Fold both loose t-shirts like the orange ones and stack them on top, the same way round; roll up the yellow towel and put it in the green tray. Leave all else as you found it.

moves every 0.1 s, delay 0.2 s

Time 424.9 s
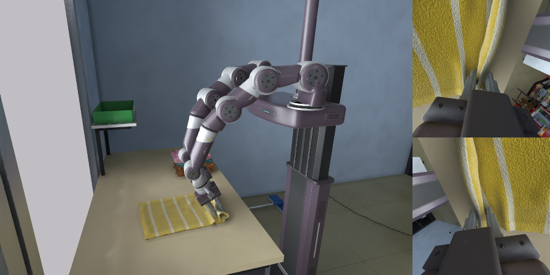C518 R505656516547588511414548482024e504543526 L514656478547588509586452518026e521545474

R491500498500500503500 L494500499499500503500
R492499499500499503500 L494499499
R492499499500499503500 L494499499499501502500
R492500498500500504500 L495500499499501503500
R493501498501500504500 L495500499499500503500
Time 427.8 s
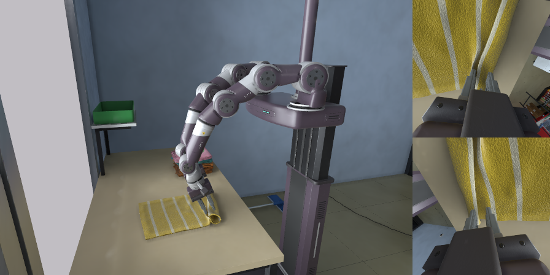C518 R496651514532594513408534481020e504535524 L504651476535593505591464519026e518536474

R511488503501499508494 L508488502497500509493
R511493503501499507500 L509493502498500507500
R511497503500500505500 L510497502498500505495
R513499503498500504500 L512499503499500504500
R514500503498500504491 L514500504500500504494
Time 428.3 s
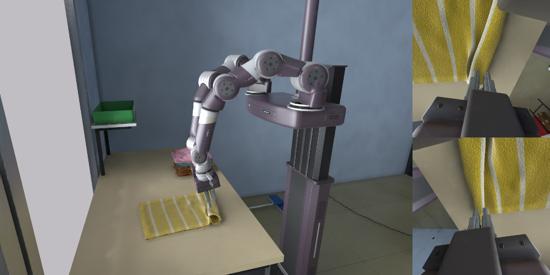C518 R501646515519597515404522480009e506525520 L508646476522598500596478520006e518525476

R516499504498500503500 L516500504500500503500
R515499504499500502500 L517500504500500502500
R510499503499500501500 L512500502500500501500
hold
hold
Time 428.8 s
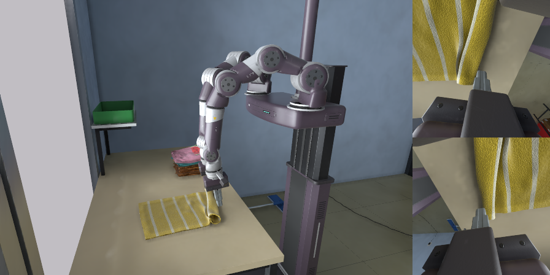C518 R508647516513598512403516480000e510521517 L515647478516599500597484520000e520522478

hold
hold
L501499501
hold
L501499502
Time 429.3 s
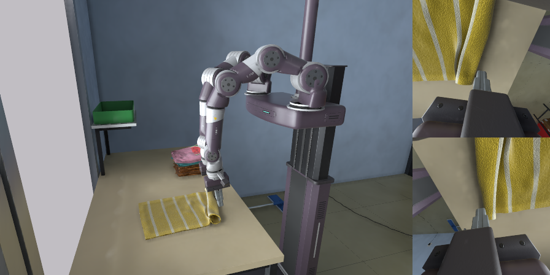C518 R508647516514598511403516480000e510521517 L515647478516599500597484520000e520522478

hold
hold
hold
L483499496500500503500
L466499491500500506500
L465499491500500506500
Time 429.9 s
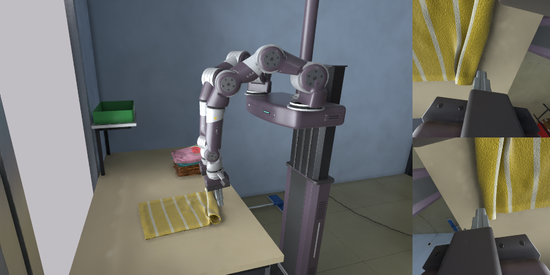C518 R508647516514598511403516480000e510521517 L515647478516599500597484520000e520522478

L471501492500500506500
L479507494500500506500
L484514495500499506500
L489518497499500506500
L494518498499500505500
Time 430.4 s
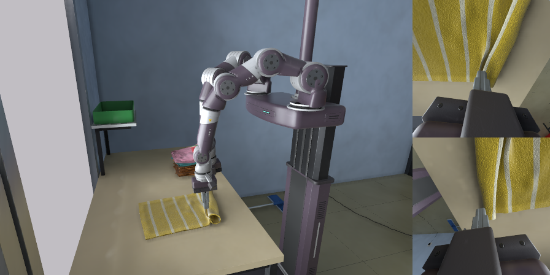C518 R508647516513598511403516480000e510521517 L499648474506600501598494520000e519525475

L501512500500500503500
L508505502500500502500
L513502503500500502500
L515501504
L514500504500500501500
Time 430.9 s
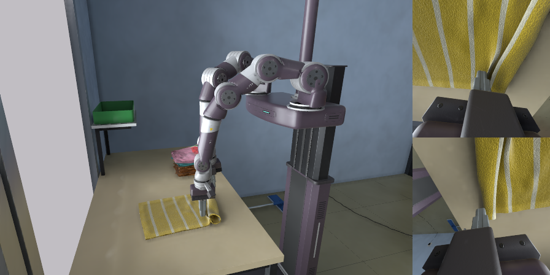C518 R508647516514598511403516480000e510521517 L497656473500600500598500520000e520532474

L513501503500500501500
L512501502500500501500
L511501503500500501500
L511501503
L512501503
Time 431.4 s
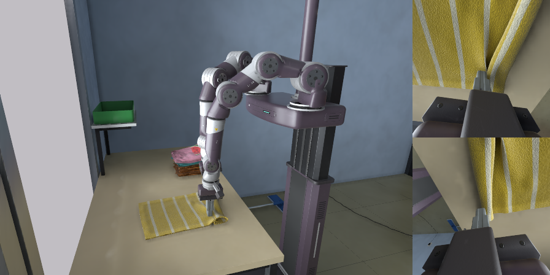C518 R508647516514598511403516480000e510521517 L504657475497600500598503520000e521531475

L511500503
L510500502500500501500
Re501500500 L511500502e499500501
L511500503e498500502
L511500503e499500502
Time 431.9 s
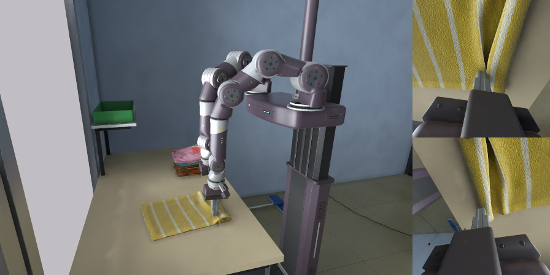C518 R508647516514598511403516480000e510521517 L509657476496600500598504521000e523531476

L510500503
L506500502
hold
L502499500
hold
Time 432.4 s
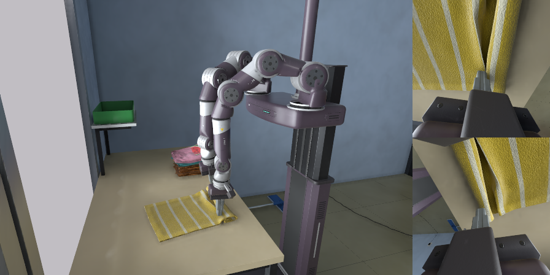C518 R508647516514598511403516480000e510521518 L514658477496600500598504521000e522531477

hold
hold
R494495498495500506500 L497487499500500501500
R486490495490501511500 L494475498500500503500
R484488494489501513500 L492471498500500505500
R482488494490500513500 L491474497499500505500
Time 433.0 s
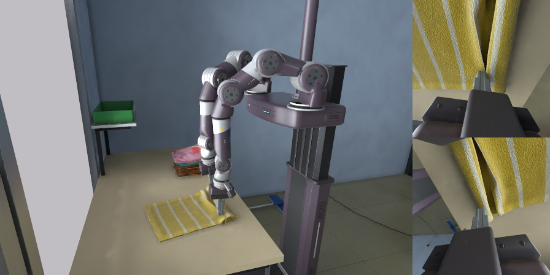C518 R507646516510599509403512479000e510520518 L514656477496600500598504521000e522529477

R480488492490500512500 L488477496499500506500
R479488492491499511500 L487479495500500507500
R477488491492499511500 L484480494500500508500
R475488489492499511500 L483480492499501508500
R475488489493499511500 L482482491498501509500
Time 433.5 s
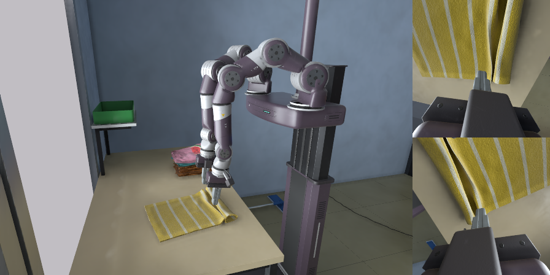C518 R496640512487599490403485480000e509514522 L508642475485599500597515521000e522516475

R474488488494499511500 L479483491498500510500
R473488487494499510500 L478484490498500511500
R471487486495499510500 L476485488498500512500
R470487486496499509500 L474488487497500512500
R470488486497499508500 L475491488497500512500
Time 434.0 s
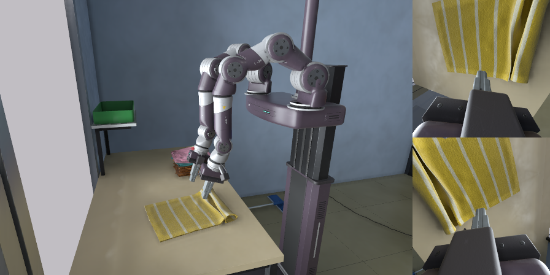C518 R481633506468592478409464481000e508511524 L497633470468595498593532519000e524509472

R482492492498500505500 L485494493498500508500
R494496497
hold
hold
hold
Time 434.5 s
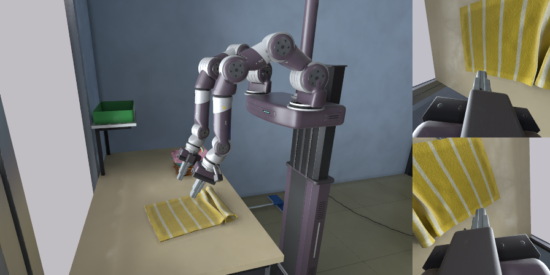C518 R469629501459587473413454482000e506511525 L487629465453588495587547518000e524510469

hold
L500500500
hold
hold
L501499500
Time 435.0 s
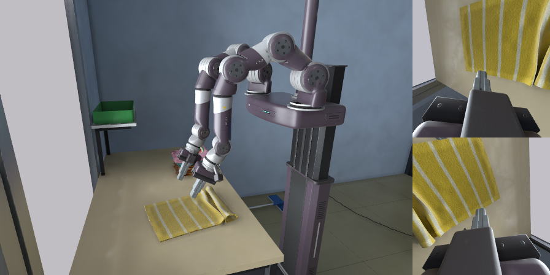C518 R469629501459587473413453482000e507511525 L487629465453588495587547518000e524510469

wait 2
R501501501 L501501501
R501507501e497508498 L501507501e499509500
R501516500e497517498 L501516500e498517500
R501523500e498524499 L500523500e498524499
R500524500e499526500 L500524500e499526500
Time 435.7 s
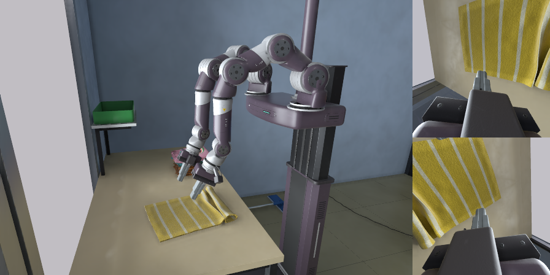C518 R469631501459587473413453482000e506512524 L487632465453588495587547518000e524511469

R500522501e500524500 L501522500e500523500
R501520501e500522500 L501520501e500522500
R501518501e500520500 L501518501e500520500
R501513500e501515500 L501513501e501515501
R501505500e500507500
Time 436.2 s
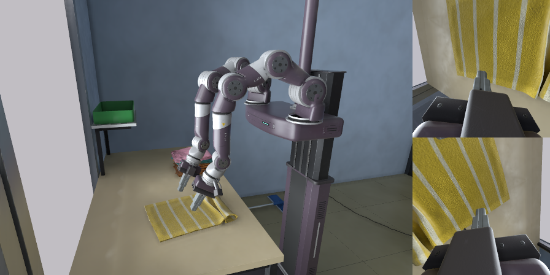C518 R469644501459587473413453482000e506525524 L487645465453588495587547518000e523524469

Re500502500 Le500502500
hold
hold
Re500502500 Le500501500
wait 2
R496511499500500502500 L497511498500500501500
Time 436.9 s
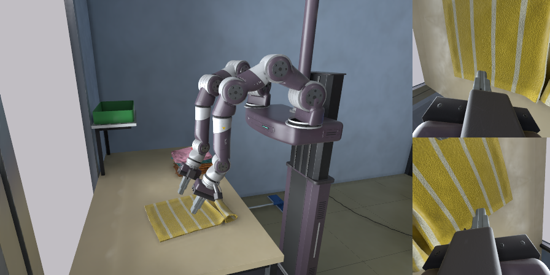C518 R469647501459587473413453482000e506529524 L487647465453588495587547518000e524528469

R491522498499500503500 L494522497499499502500
R491525498 L493524497499499502500
R492520498500500502500 L494519498499500502500
R495513499500500502500 L497513498
R498507499 L499507499500500501500
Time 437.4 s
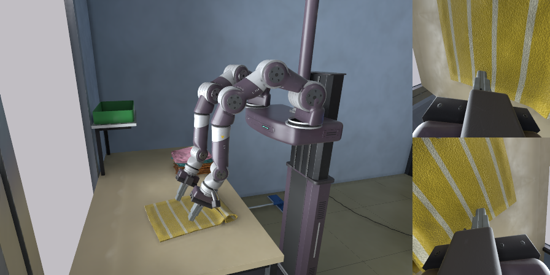C518 R465656499456586473415451482000e505539524 L484657464451587494585549518000e523538469

L500503500
L500500500500500501500
R500501501
R499500501 L498500500
R498500501 L496500500
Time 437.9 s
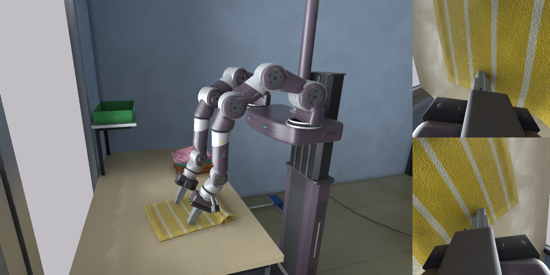C518 R465658499455585473415450482000e505542525 L483658463450586494585550518000e523540468

R496500501500500501500 L495500501
R495500501 L493500501500500501500
R493500501 L491500500
R492500501500501501500 L489499500500500501500
R490500501 L486499500
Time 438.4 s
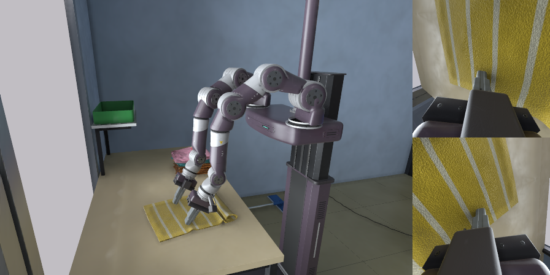C518 R463658499454585473416449482000e505542525 L480659463449586494584551518000e523541469

R489500501500500502500 L485500499500500501500
R488500502500500502500 L483500499500500502500
R487500502 L482499499
R486500501500501502500 L480499500499500502500
R484500502 L478500500
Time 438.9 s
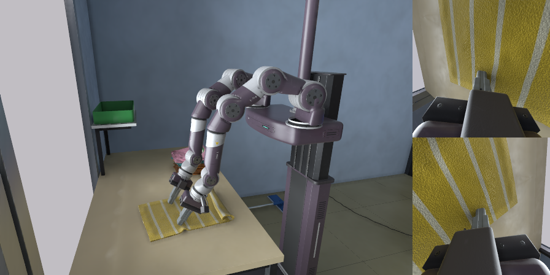C518 R456658500452584473417447483000e503544527 L471658463448585494583553518000e521543469

R483499502501500502500 L477499500500500502500
R482500502501500502500 L475499499500501502500
R483500502500501503500 L476499499500501502500
R489499501500501502500 L485499500500500502500
hold
